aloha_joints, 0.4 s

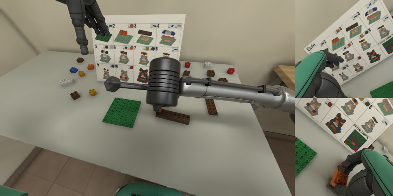R joints 94 21 -78 123 45 -105 89, 449 40 69, 0 0 -100, 100 3 0, 25, tips 15 25 124, 24 65 126, 7 66 125, -10 43 56, -22 41 51. L joints 120 65 -64 120 82 -98 53, 495 216 269, 0 0 -100, -100 0 0, 96, tips 15 12 123, 21 -106 124, 4 -106 125, -13 -107 122, -28 -104 102. Torso joints 117. Base. Head 11 33. Camera 218 17 380, 63 16 -76, 18 -98 -6
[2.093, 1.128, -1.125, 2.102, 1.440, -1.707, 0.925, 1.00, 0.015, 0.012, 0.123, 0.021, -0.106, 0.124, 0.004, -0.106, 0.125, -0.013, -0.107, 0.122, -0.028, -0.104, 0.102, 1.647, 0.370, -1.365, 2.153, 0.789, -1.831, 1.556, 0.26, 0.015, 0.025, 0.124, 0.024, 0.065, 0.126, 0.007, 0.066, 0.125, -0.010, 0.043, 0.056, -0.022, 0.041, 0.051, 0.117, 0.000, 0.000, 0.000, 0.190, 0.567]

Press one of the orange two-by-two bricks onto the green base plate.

[2.093, 1.127, -1.125, 2.102, 1.440, -1.706, 0.925, 1.00, 0.015, 0.012, 0.123, 0.021, -0.106, 0.124, 0.004, -0.106, 0.125, -0.013, -0.107, 0.122, -0.028, -0.104, 0.102, 1.785, 0.034, -1.515, 1.856, 0.852, -1.797, 1.755, 0.11, 0.020, 0.062, 0.108, 0.020, 0.045, 0.119, 0.006, 0.047, 0.117, -0.011, 0.043, 0.056, -0.021, 0.041, 0.051, 0.117, 0.000, 0.000, 0.000, 0.190, 0.567]
